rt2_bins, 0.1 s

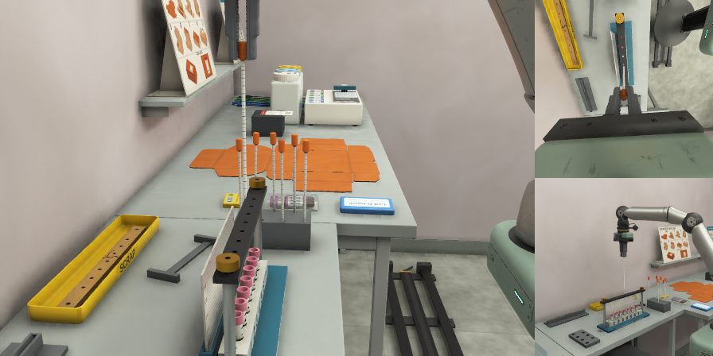R 549 195 390, 0 1 -100, -100 0 0, 11. Camera 451 895 442, 9 -95 -30, -100 -9 0

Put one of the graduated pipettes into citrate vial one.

0 128 145 128 128 128 128 233
